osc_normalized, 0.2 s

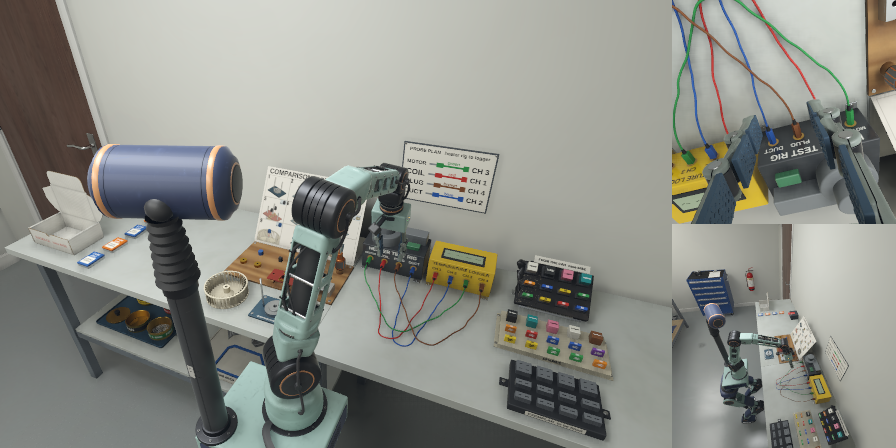R 509 -79 202, 24 1 -97, 0 100 1, 50. Base. Camera -461 -305 909, 79 33 -53, 38 -92 0

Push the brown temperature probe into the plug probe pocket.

done
